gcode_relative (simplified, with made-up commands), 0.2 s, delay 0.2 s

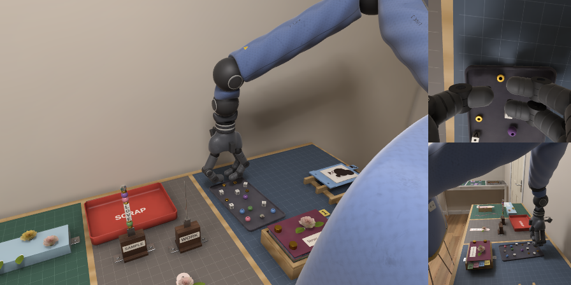R 704 -101 37, -1 0 -100, -2 -100 0, 13, tips 0 -19 159, 15 17 160, -15 17 160. Camera -28 330 609, 78 -42 -46, -48 -88 -1

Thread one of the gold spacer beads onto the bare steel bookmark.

G91 G1 X0.0 Y0.3 Z-7.2 A0.0 B0.0 C0.0 S12.6
